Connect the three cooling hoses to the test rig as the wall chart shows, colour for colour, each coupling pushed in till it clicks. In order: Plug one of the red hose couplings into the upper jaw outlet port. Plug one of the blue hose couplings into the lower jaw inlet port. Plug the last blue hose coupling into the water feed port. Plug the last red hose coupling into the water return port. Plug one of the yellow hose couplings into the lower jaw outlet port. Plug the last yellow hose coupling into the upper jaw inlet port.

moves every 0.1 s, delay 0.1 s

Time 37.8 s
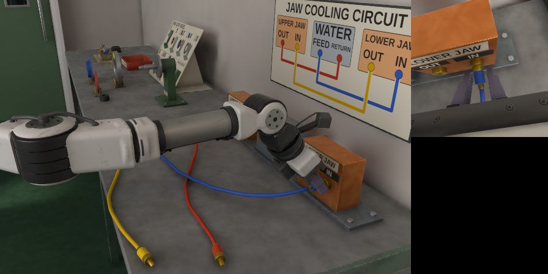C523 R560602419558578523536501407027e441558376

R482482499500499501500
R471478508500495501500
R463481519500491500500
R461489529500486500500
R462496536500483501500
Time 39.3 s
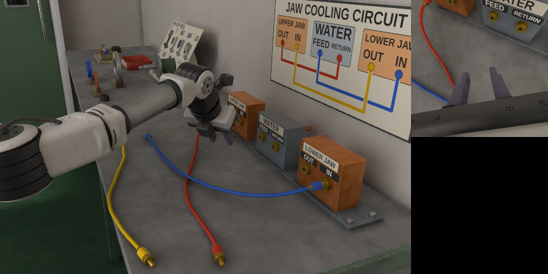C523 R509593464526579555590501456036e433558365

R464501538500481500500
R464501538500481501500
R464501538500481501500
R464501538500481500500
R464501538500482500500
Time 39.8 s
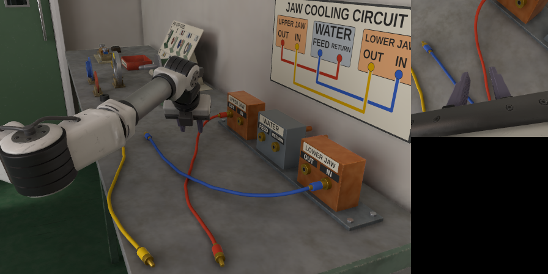C523 R490593484505579561599501490036e439561373

R464502538500482500500
R464503538500481500500
R465505537500481500500
R465509536500482500500
R468514533500485500500
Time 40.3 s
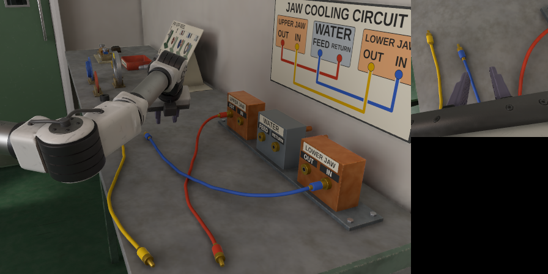C523 R470595505484580559597501525036e446563388

R474519527500490500500
R481520520501494501500
R487516513
R493511508500499500500
R497505503
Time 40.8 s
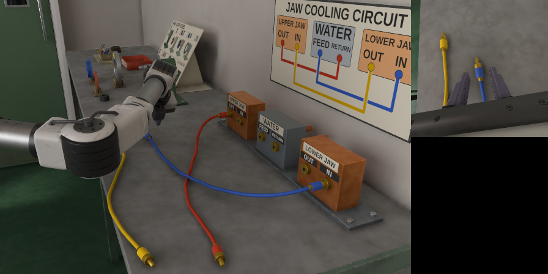C523 R458604518474579556591501541036e450568399

hold
hold
hold
R498506504
R495513507500501500500
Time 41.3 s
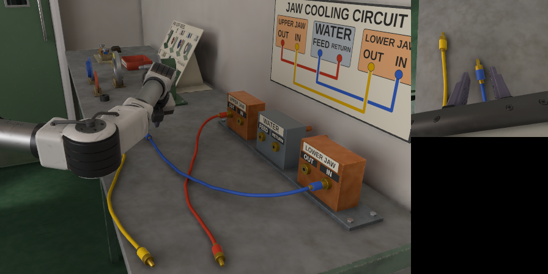C523 R457605519474579555591501541036e450568399

R495519506
R497520503
R499517501
R500512500
R500506500
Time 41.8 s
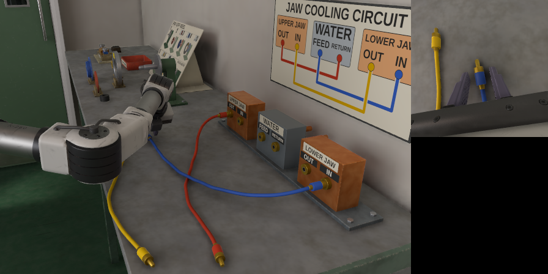C523 R455614521474579555591501541036e450572401

hold
hold
R500501500500500500464
hold
hold
hold
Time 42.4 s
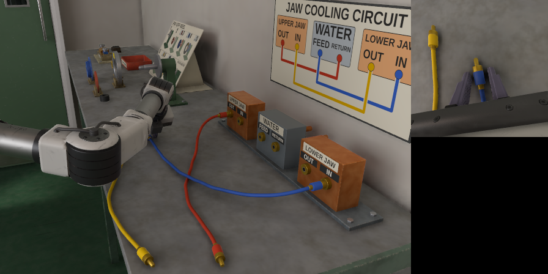C523 R456615521475579556591500540024e450573401

hold
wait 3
R502493498
R506483496500502501500
R511473494500508500500
R515469491500514500500
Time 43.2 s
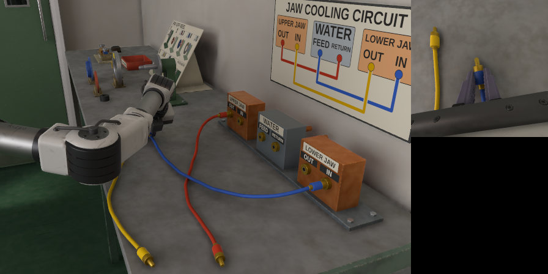C523 R457612520475579556592501540016e450572400

R519471489500517500500
R522477487500518500500
R524483486500518500500
R526487484500519500500
R527491484500519500500
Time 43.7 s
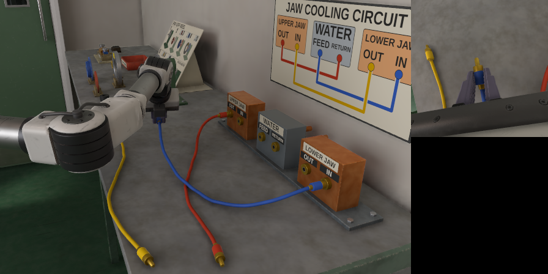C523 R467598514493579561599501510016e448561392

R528495483500519500500
R529498483500519500500
R528499482500519499500
R528500482500519499500
R528499482500519500500
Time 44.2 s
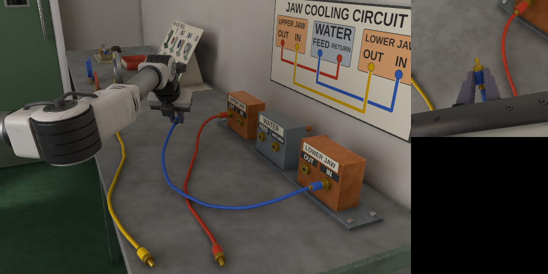C523 R482596505514579559597501475016e445554384

R529499482500519500500
R529500482499518500500
R528500482499518500500
R528500482500519500500
R528499482500519500500
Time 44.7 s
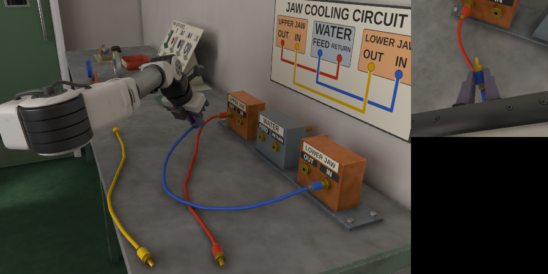C523 R497595495533580551582501443016e443549382

R528499482500519500500
R528500483500519500500
R529501483500519500500
R529502484500519500500
R529504486499518499500
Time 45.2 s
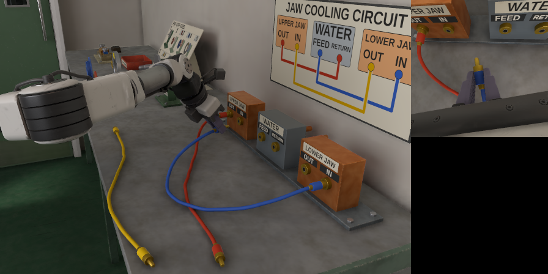C523 R513596486549580536557502418016e443545384

R529508490499515499500
R528510495500512500500
R521511499500507500500
R514510502
R507506503
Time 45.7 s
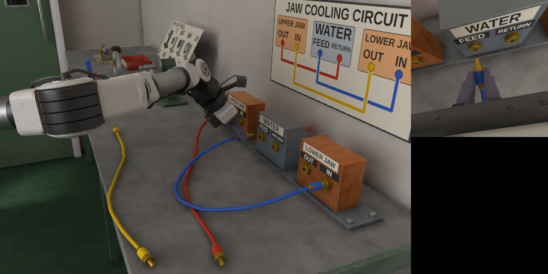C523 R527600481556580522535501407016e446547391

R502502501500500500500
hold
hold
R502500502
R505501503
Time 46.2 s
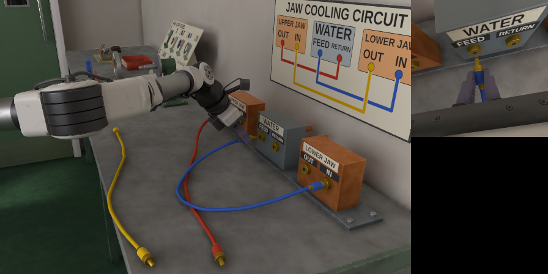C523 R529601482556580522535501406016e447548393

R507501503
R508500503
R509500503
R510500504
R512500505501500498500
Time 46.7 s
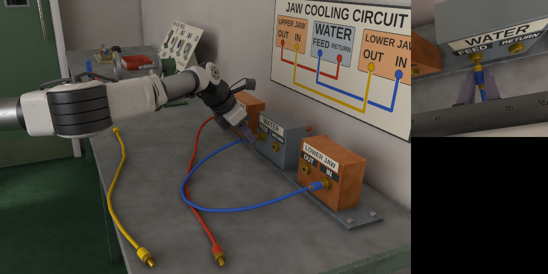C523 R533602483556580522535501406016e448549396

R516500506502500496500
R515500506502500496500
R518500506502500495500
hold
R501502501500500500500
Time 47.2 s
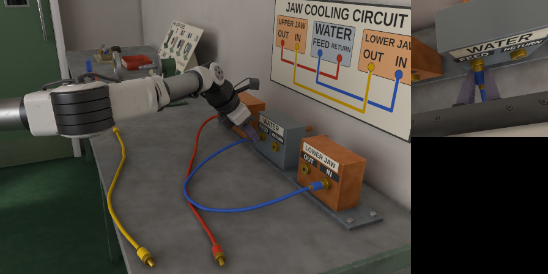C523 R535602484556579522535502406016e449550398

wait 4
R501502501
R501501500
R500501500
R499501499
R498502499
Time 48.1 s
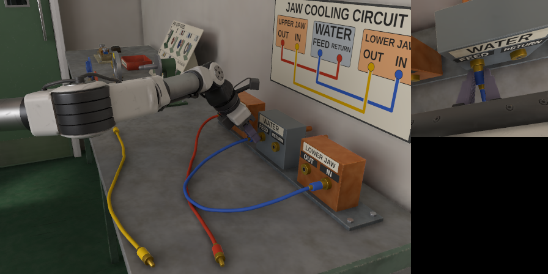C523 R535602484556579522535502406016e449550398

hold
hold
R500500500500500500500
hold
hold
hold
R500500500500500500511
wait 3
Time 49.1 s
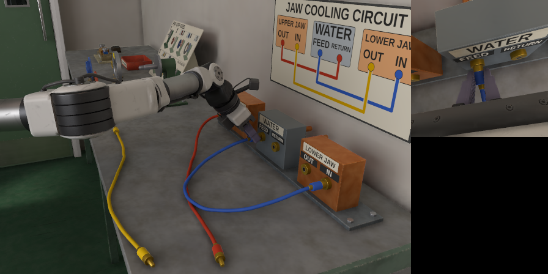C523 R535602484557579523535502406016e449550398

hold
hold
R499499499500500500509
R493493496499500500500
R487486492499501501500
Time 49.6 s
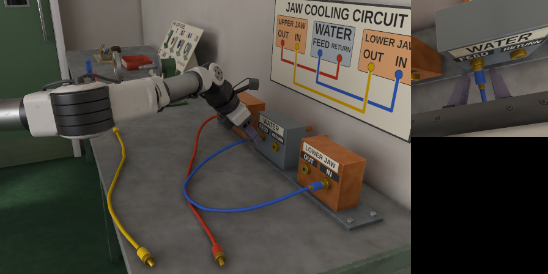C523 R535601484557579523535502406036e449550398

R482481482500506501500
R480481471500512500500
R483486466500516500500
R488493466500518500500
R491498466500519500500
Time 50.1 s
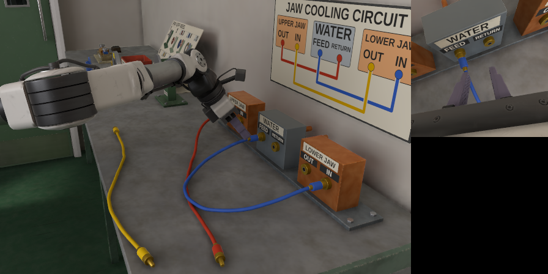C523 R526593471560579512517501402036e444542388

R492500465500519501500
R492501465500519501500
R492501465499519500500
R492501465499519500500
R493501465500520500500
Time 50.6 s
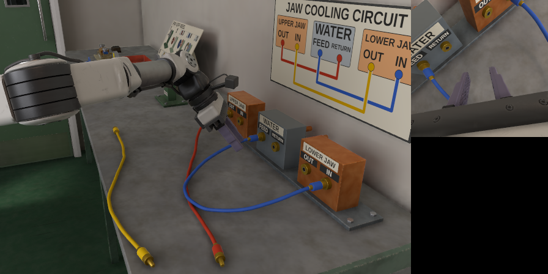C523 R521593452560580490482501402036e440537382

R492501465500519501500
R492501465500519501500
R492501466500519500500
R492502465499519500500
R492502465499519501500
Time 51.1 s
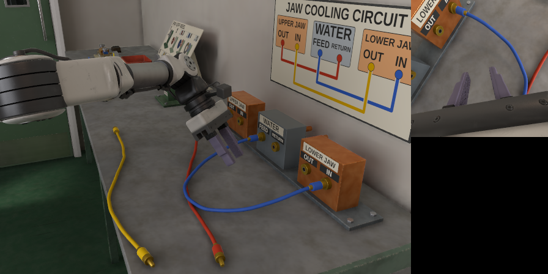C523 R517594434552580470448501414036e436535377

R492501466500519500500
R491501466500519500500
R491501465500519500500
R492501465500520500500
R492502466500520501500
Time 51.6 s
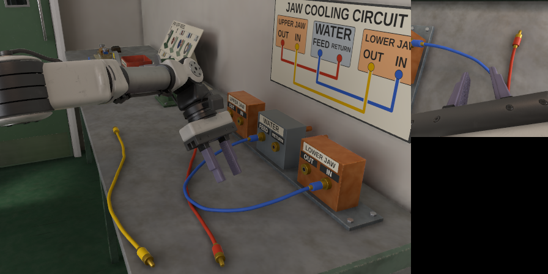C523 R512594415538580454422501438036e434535373

R491503467500519501500
R491505466499519500500
R492508467499519500500
R493511468500518500500
R493516470500515500500
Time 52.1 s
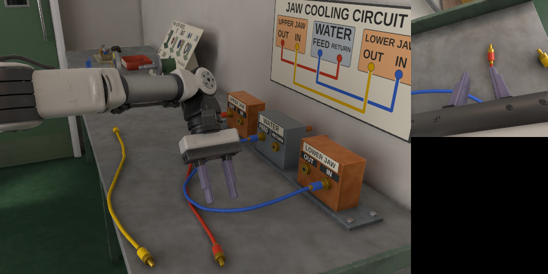C523 R507597397519580443405501469036e432536369

R493519473500512500500
R495517480500508500500
R496514486
R498507493
hold
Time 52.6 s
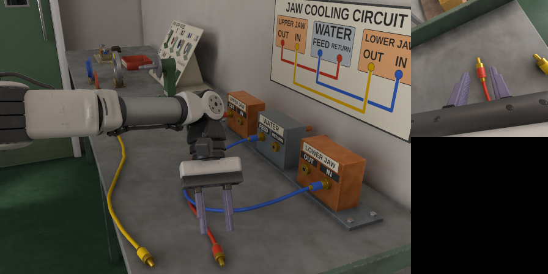C523 R504606386510580441401501485036e430541365

hold
R502506495
R502513491500499500500
R502518491
R501520495500499500500
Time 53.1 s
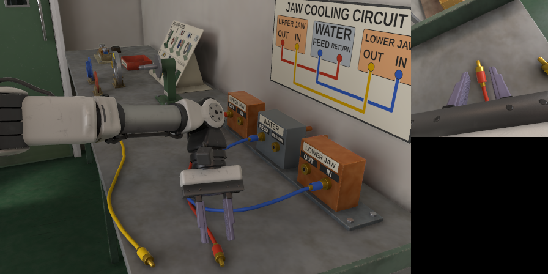C523 R505609383510580441401501484036e429542364

R501517498
R500512500
R500506500
hold
R500503500
R500503500500500500464
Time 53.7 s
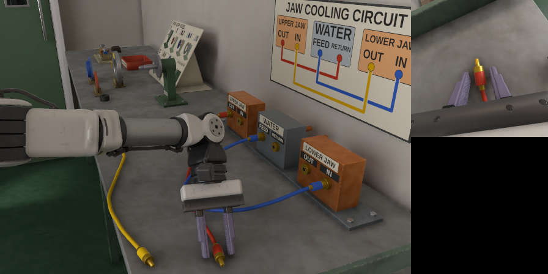C523 R505615382510580441401501483036e430546363

hold
hold
hold
hold
hold
hold
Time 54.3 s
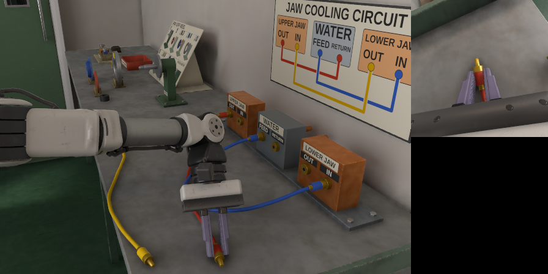C523 R505615382510580440401500484016e430546363

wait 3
R502494503501499500500
R503485507501497500500
R504474512500492500500
R505469516500487500500
R506471520500484500500
R507477523500482500500
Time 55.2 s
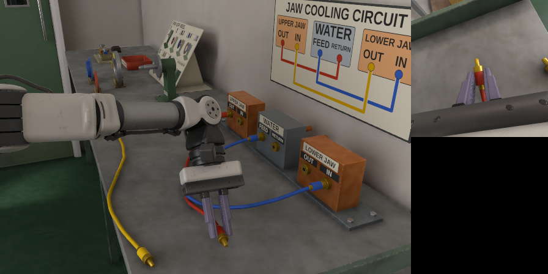C523 R507606387517580443404501472016e429540364

R508483526500481500500
R508487528500482500500
R509492530500482500500
R509495530500481500500
R509498531500481500500
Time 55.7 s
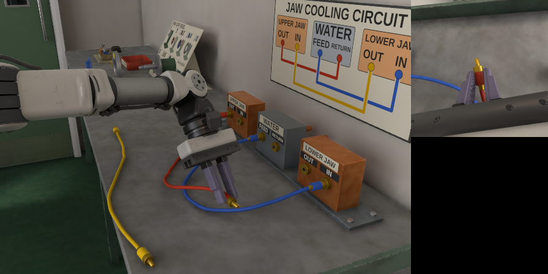C523 R511597401535580451419500442016e428535366

R509499531500481500500
R509500531501481500500
R509499531501482500500
R509499531500482500500
R509500531500481500500
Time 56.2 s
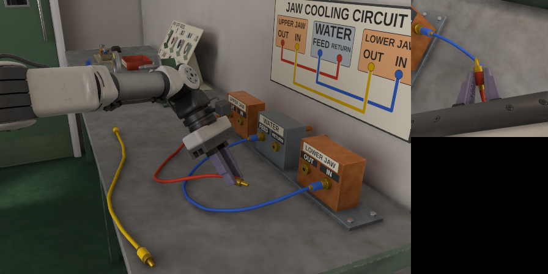C523 R516596418550580467443501418016e430535368

R509500531500481500500
R508499531501481499500
R508499531501481499500
R508499531500481500500
R509500531500482500500
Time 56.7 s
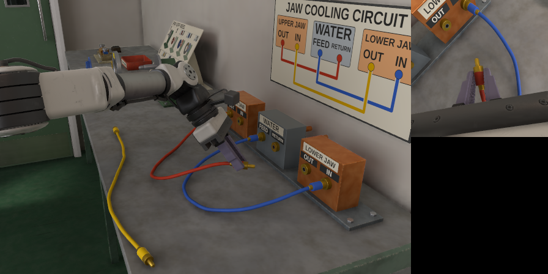C523 R521596434559580486476501403016e433538370

R509500531500482500500
R509500532500481500500
R509500531501481500500
R510502530501481500500
R512504529500482500500
